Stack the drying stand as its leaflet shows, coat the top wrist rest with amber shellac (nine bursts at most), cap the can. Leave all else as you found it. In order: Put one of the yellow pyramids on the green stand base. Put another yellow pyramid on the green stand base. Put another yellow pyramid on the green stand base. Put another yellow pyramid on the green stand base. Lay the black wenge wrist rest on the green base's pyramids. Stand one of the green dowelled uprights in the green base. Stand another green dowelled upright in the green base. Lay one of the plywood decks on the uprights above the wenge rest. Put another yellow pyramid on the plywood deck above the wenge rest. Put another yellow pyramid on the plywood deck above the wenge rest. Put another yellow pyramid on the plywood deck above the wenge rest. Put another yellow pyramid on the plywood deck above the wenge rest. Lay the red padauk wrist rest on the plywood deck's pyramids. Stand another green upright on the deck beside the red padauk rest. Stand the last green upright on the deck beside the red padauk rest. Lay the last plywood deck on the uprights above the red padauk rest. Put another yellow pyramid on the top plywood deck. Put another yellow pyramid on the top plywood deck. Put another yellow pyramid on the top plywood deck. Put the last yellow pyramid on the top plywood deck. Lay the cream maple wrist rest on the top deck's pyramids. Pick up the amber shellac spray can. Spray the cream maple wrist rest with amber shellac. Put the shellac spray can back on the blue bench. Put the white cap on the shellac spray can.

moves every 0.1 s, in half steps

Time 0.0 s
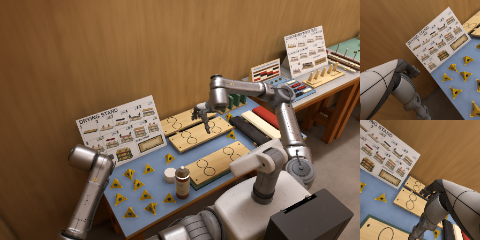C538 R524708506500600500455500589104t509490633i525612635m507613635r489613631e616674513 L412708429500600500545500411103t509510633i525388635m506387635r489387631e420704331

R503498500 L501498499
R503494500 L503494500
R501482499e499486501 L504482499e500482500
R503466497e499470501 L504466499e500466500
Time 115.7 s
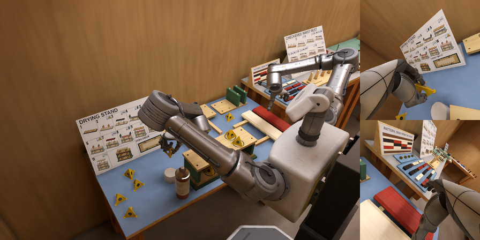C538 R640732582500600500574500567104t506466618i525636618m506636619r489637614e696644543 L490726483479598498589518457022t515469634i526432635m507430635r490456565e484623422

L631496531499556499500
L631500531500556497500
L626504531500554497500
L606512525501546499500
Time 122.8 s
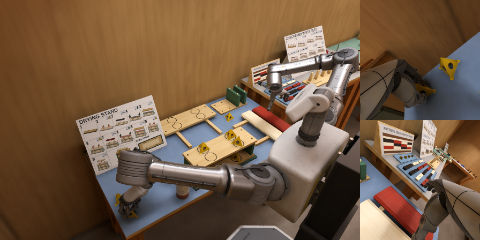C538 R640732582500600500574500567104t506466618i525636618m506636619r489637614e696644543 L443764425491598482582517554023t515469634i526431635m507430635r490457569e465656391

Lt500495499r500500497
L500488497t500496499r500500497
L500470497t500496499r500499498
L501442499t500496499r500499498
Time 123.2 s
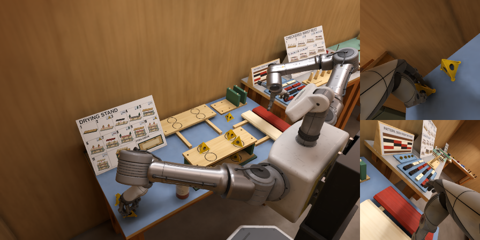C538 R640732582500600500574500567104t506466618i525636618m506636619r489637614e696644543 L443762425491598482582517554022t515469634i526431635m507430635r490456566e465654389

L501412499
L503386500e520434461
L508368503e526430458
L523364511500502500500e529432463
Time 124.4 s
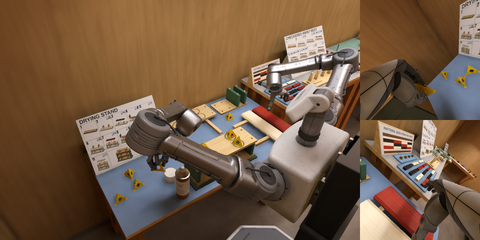C538 R640732582500600500574500567104t506466618i525636618m506636619r489637614e696644543 L480711447487598484592518535022t515469634i526431635m507430635r490456565e478623398

L625494573500520497500e554460635
L625494573501520499500e560472629
L625494573500520497500
L625500573500520497500
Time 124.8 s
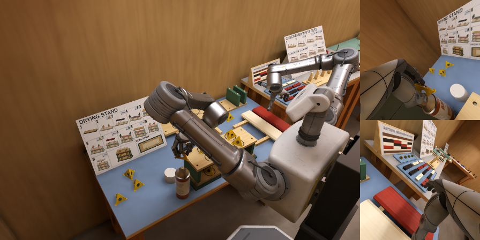C538 R640732582500600500574500567104t506466618i525636618m506636619r489637614e696644543 L505709462485598486596518521022t515469634i526431635m507430635r490456565e490616424

L624508572500520497500
L618530569501520499500e580518621
L610556563501518499500e578536619
L585576549501514499500e564554605
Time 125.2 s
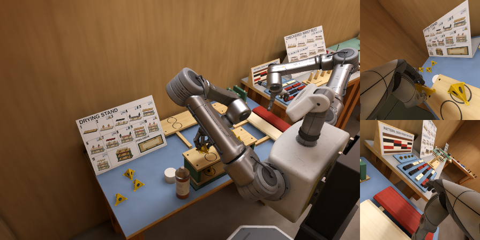C538 R640732582500600500574500567104t506466618i525636618m506636619r489637614e696644543 L529715476482598488598519508022t515469634i526431635m507430635r490456565e506620449

L552584527501510496500e540562578
L524576510
L510554501
L503530497
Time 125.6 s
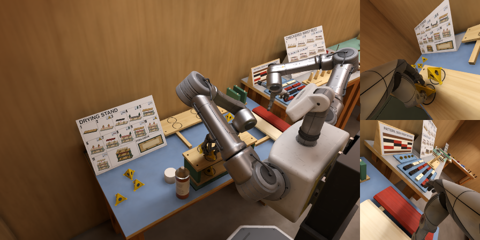C538 R640732582500600500574500567104t506466618i525636618m506636619r489637614e696644543 L536730481483598488598517504022t515469634i526431635m507430635r490456565e512630461

hold
hold
L501498499
hold
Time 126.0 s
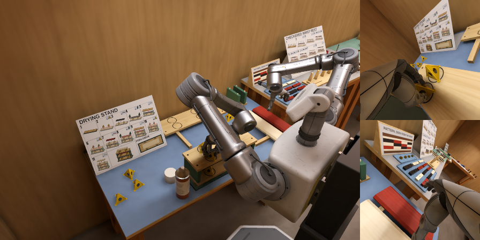C538 R640732582500600500574500567104t506466618i525636618m506636619r489637614e696644543 L536731481484598489598517504022t515469634i526431635m507430635r490456565e512631461

Ri500499501
Rt500504504i500494506m500497503r499490505
Rt501512509i500489510m500489509r498454508
Rt502520513i501483513m500484513r499417484
Rt502518510i501482511m500482512r501423455
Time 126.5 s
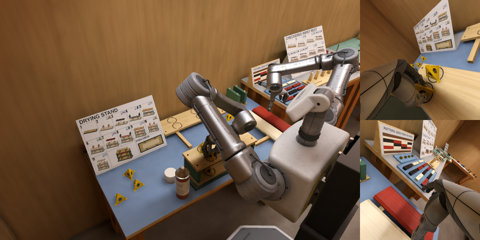C538 R640732582500600500574500567104t507478627i525626628m506626627r488586621e696644543 L536731481484598489599517504022t515469634i526431635m507430635r490456565e512631461

Rt501512506m500486508r501458455
Rr501489472
Rr501499491
Rr501500495
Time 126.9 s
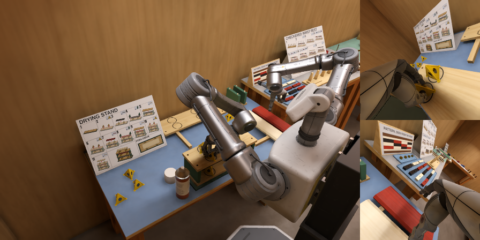C538 R640732582500600500574500567104t509490633i526613635m506613635r489543573e696644543 L536731481484598489599517504022t515469634i526431635m507430635r490456565e512631461

R503506500500502500500t501506501i500496501m500497500 Lt500498500i500501500
R508524503500508500500t501507501i500493501m500495500r500500499 Lt500500499i500501500m500501500
R516546507500514500500t501506500i500495500 L499488499t500501500i500499500m500499500
R521566510500520500500t501504500i500496500m500495500 L499468499
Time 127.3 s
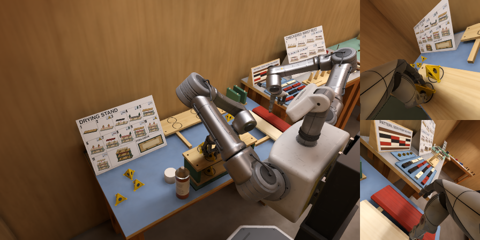C538 R642737583500600500577500563094t510497634i526606636m506608635r489544571e694644545 L536731481484598489598517504023t515470634i526431635m507430635r490456565e512631461

R523568511500520500500i500497500m500495500 L497448497t500501500i500498500m500498500
R518556507501516499500t500502500i499500500m500499500 L494438494t499504500i500495500m500496500r500501502
R511532503503510500500t500508501i499497500m500497500r500500499 L473438484500504500500t499507500i500492500m500493500r500501504
R504512499t500501500i500500499m501499500r500499500 L434446470501506499500m500494500r500501505
